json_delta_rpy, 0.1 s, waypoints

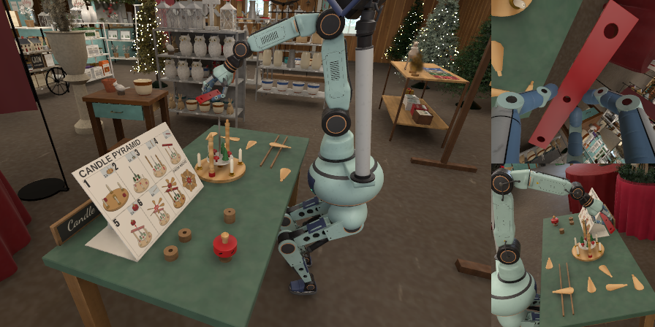R 530 -93 313, 62 -11 -77, 74 -23 63, 30, tips 0 -31 147, 16 12 143, -14 12 144. Base. Camera 286 1156 624, 5 -88 -47, -100 -7 2

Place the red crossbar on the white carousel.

{"arm": {"position": {"x": -19.4, "y": 50.0, "z": -3.1}, "rotation": {"roll": 3.4, "pitch": 6.2, "yaw": 1.4}, "grip": 0.11, "thumb": {"thumb_x": 0.0, "thumb_y": 11.4, "thumb_z": -3.6}, "index": {"index_x": -2.6, "index_y": -4.2, "index_z": -1.7}, "middle": {"middle_x": 4.6, "middle_y": -7.4, "middle_z": -2.9}}, "base": {"forward": -0.1, "left": 0.0, "turn_left": 0.0}}
